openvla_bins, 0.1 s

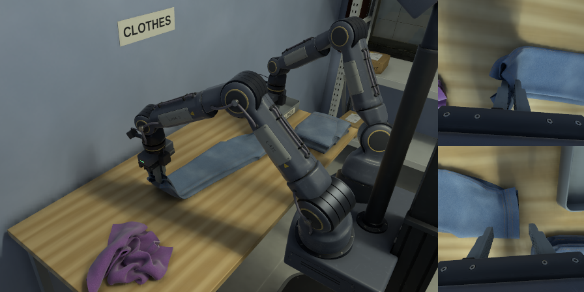R 208 -107 1549, -8 87 49, 59 -35 73, 59. L -186 99 1223, 4 78 62, 60 -52 61, 8. Base. Camera 842, 3 -84 -55

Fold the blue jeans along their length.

128 128 128 128 128 128 137 133 122 131 120 125 132 16 128 128 128
